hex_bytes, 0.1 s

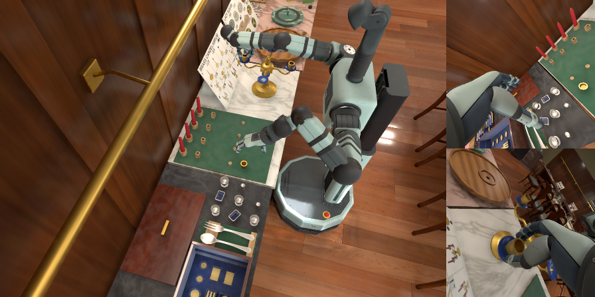R 94 1123 1368, 0 100 0, 98 0 20, 41, tips 12 13 105, 19 66 105, 5 67 105, -9 36 49. L 89 990 660, 0 100 0, 98 0 -18, 81, tips 13 10 103, 18 -89 104, 3 -89 105, -11 -90 102. Base. Camera 1344, -2 83 56, 100 2 0

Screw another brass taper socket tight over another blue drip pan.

7FF7FC7FA7FE8035737868008008008008008008008008008007FA8137FB801801800800800000800800800800800800800800800800800800800800800
